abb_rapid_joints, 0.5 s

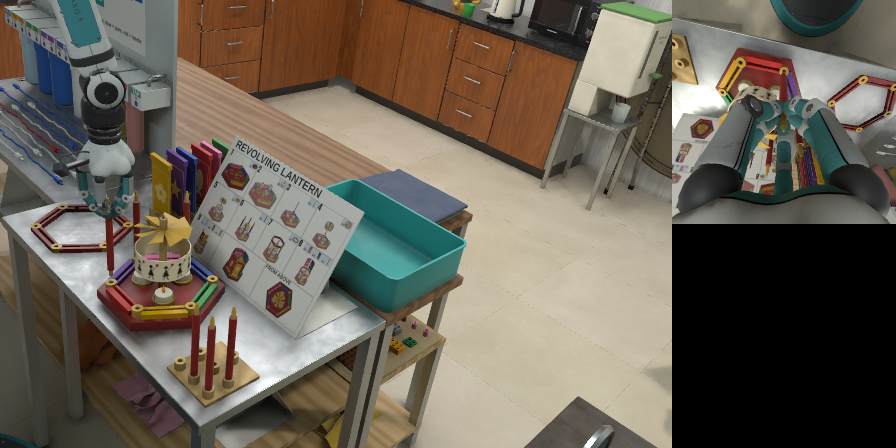R joints 24 26 138 -2 15 -65, 370 -141 1020, 0 -1 -100, 73 68 -1, 8, tips 0 -12 146, 11 -3 147, 7 9 146, -7 10 147, -12 -4 146. Torso joints 883. Base. Camera -258 -1159 1715, 70 51 -50, 65 -75 14
MoveAbsJ [24.2,26.1,138.0,-2.1,15.5,-65.3], vmax, fine, tool0;
g_MoveTo 7.6;
Set_thumb [0.0,-11.8,145.7];
Set_index [10.8,-3.3,146.8];
Set_middle [6.7,9.3,146.5];
Set_ring [-7.4,9.6,146.7];
Set_little [-11.6,-4.0,146.2];
Set_torso [883.4];
Set_base [0.0,0.0,0.0];

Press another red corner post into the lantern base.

MoveAbsJ [24.2,27.9,137.7,-1.7,14.1,-65.7], vmax, fine, tool0;
g_MoveTo 5.3;
Set_thumb [0.0,4.6,134.6];
Set_index [-14.1,4.9,127.8];
Set_middle [-7.5,-10.9,128.7];
Set_ring [8.1,-11.5,128.5];
Set_little [12.2,3.7,128.3];
